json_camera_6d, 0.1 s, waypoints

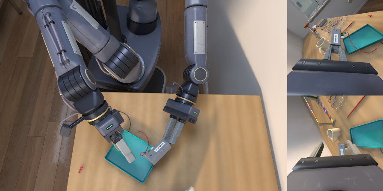R -54 154 578, 47 81 34, -43 -12 89, 79. L 85 139 681, -38 92 -2, -57 -22 79, 21. Camera 1661, -2 -38 -92
{"right": {"position": [-0.054, 0.154, 0.578], "rotation": [-0.767, 0.569, -0.297, -0.434, -0.118, 0.893], "gripper": 0.079}, "left": {"position": [0.085, 0.139, 0.681], "rotation": [-0.728, -0.314, -0.609, -0.567, -0.222, 0.793], "gripper": 0.021}}

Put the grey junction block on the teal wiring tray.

{"right": {"position": [-0.084, 0.158, 0.549], "rotation": [-0.766, 0.572, -0.294, -0.431, -0.117, 0.895], "gripper": 0.079}, "left": {"position": [0.065, 0.143, 0.691], "rotation": [-0.651, -0.238, -0.720, -0.654, -0.305, 0.692], "gripper": 0.000}}
